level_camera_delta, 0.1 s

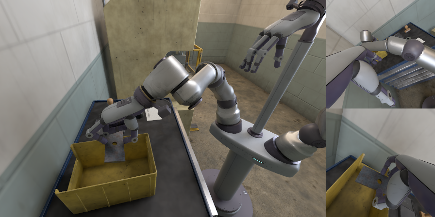R -124 330 289, -16 98 -12, -97 -18 -17, 16, tips 17 24 117, 26 80 114, 6 32 79, -11 28 71. L 318 135 456, 0 100 0, 96 0 28, 106, tips 17 12 136, 28 -115 137, 6 -116 138, -18 -116 134. Camera 1437, 2 57 82, 100 -4 0

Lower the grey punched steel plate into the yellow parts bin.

R498506480496509501485t503522491i498480488m500500500r500500500 L500500500500500500500
